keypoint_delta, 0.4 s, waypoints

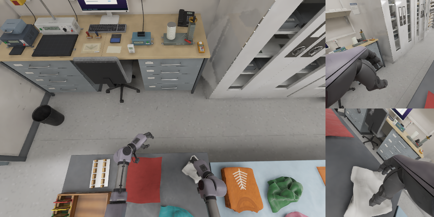R 217 937 -12, -1 100 -1, -37 1 93, 79, tips 11 -6 124, 24 88 125, 5 88 126, -11 41 66, -27 38 60. L -89 887 151, 47 88 10, -39 30 -87, 43, tips 15 -18 124, 23 -76 125, 5 -76 125, -11 -40 66, -27 -37 59. Base. Camera 1777, 0 91 41, 100 0 0

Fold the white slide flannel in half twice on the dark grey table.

R503501490476501502530499506t500500500i500500500m500500500r500500499l500500500 L500500500499501496502499504t500500500i500500500m500500500r500500500l500500500 B500500500
